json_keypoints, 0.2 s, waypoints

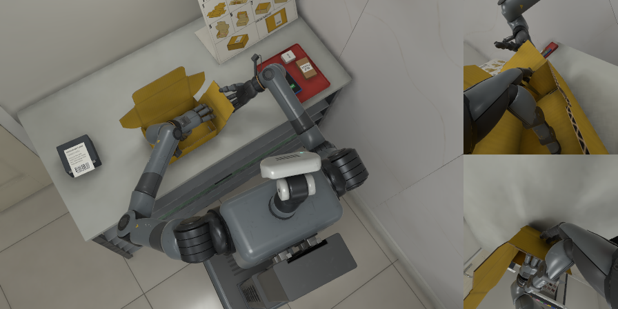R 566 -86 125, 9 99 8, -1 8 -100, 96, tips 17 -13 122, 29 106 123, 6 107 125, -18 107 121. L 537 25 29, 14 -30 -94, -19 93 -32, 96, tips 16 32 112, 31 -120 114, 6 -122 114, -19 -120 112. Base. Camera -86 245 1572, 28 -18 -94, -44 -90 4
{"right": {"points": [555.5, -205.0, 115.1, 566.8, -90.6, 182.6, 565.8, -81.1, 67.0], "thumb": [17.2, -12.6, 121.8], "index": [29.1, 106.2, 123.4], "middle": [5.6, 107.1, 124.8], "ring": [-18.0, 107.1, 120.7]}, "left": {"points": [520.1, 61.3, 142.4, 526.3, 78.9, 10.4, 548.4, -28.6, 48.1], "thumb": [16.2, 31.8, 111.9], "index": [30.6, -119.9, 114.3], "middle": [5.6, -122.4, 114.3], "ring": [-19.4, -120.3, 112.3]}, "base": [0.0, 0.0, 0.000]}

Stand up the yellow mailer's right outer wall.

{"right": {"points": [556.7, -203.7, 113.9, 568.5, -89.7, 181.9, 567.1, -79.6, 66.3], "thumb": [17.3, -12.7, 121.8], "index": [29.3, 105.7, 123.3], "middle": [5.6, 107.5, 124.7], "ring": [-18.0, 104.2, 122.0]}, "left": {"points": [519.6, 63.6, 133.9, 525.8, 78.2, 1.6, 547.4, -28.5, 41.7], "thumb": [17.2, 28.8, 113.9], "index": [30.6, -121.9, 113.3], "middle": [5.6, -122.5, 114.3], "ring": [-19.4, -120.0, 112.2]}}
